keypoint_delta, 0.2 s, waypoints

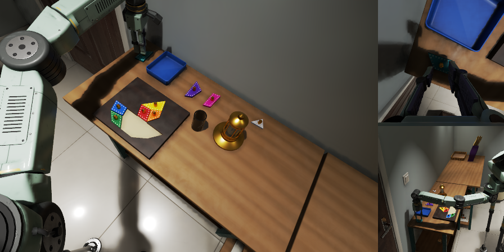R -134 546 643, 0 100 0, -20 0 -98, 34. Base. Camera 603, 9 88 47, 99 -10 0

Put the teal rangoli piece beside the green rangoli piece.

R503520499498500488503500511 B500500500
